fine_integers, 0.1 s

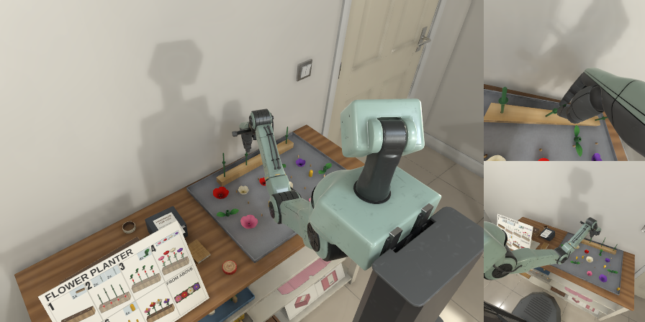R 781 -262 136, 0 0 -100, 93 -37 0, 0, tips 19 47 149, 22 68 150, 8 53 83, -13 50 74. Base. Camera -240 498 1215, 60 -43 -67, -59 -81 -1
78106,-26194,13568,-26004,-17595,16,0,1945,4670,14867,2164,6770,15045,810,5265,8269,-1338,4955,7386,0,0,0

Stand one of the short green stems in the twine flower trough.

78111,-26203,15752,-25993,-17591,27,0,1974,5148,14721,2263,6345,14840,806,5260,8250,-1335,4957,7375,1,0,-1
